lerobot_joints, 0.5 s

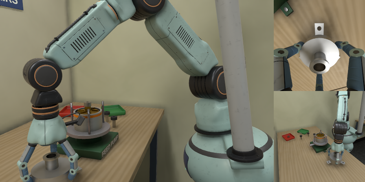R joints -45 32 91 -11 50 -68, 363 381 43, 0 -1 -100, -50 87 -1, 91, tips 0 -54 146, 48 27 147, -45 26 146. Torso joints 165. Base. Camera 26 799 356, 25 -95 -20, -97 -26 0
{"j1.pos": -45.1, "j2.pos": 32.1, "j3.pos": 91.0, "j4.pos": -10.5, "j5.pos": 50.0, "j6.pos": -68.3, "grip.pos": 64, "thumb_x.pos": 0.0, "thumb_y.pos": -53.6, "thumb_z.pos": 146.5, "index_x.pos": 47.7, "index_y.pos": 27.3, "index_z.pos": 146.7, "middle_x.pos": -45.1, "middle_y.pos": 25.9, "middle_z.pos": 146.5, "t1.pos": 164.8, "forward.pos": 0.0, "left.pos": 0.0, "turn_left.pos": 0.0}

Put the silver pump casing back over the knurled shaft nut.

{"j1.pos": -45.9, "j2.pos": 25.4, "j3.pos": 88.1, "j4.pos": -9.4, "j5.pos": 59.6, "j6.pos": -69.6, "grip.pos": 54, "thumb_x.pos": 0.0, "thumb_y.pos": -32.2, "thumb_z.pos": 143.7, "index_x.pos": 19.3, "index_y.pos": 10.9, "index_z.pos": 141.1, "middle_x.pos": -16.1, "middle_y.pos": 9.6, "middle_z.pos": 139.6, "t1.pos": 165.0, "forward.pos": -0.1, "left.pos": 0.2, "turn_left.pos": 0.0}
